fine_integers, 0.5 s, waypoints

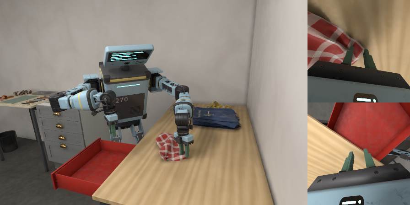R 494 -194 985, 1 0 -100, -99 -12 -1, 30. L 657 174 844, 9 2 -100, 97 24 9, 30. Base. Camera 1502 -316 1448, -90 34 -29, 37 93 -5
49412,-19401,98498,-23456,20818,-42,3029,65707,17424,84428,18955,24363,1120,3029,0,0,0

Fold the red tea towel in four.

49393,-19400,98525,-23456,20818,-42,3029,65769,17380,84025,19069,24260,1119,3029,7,9,3
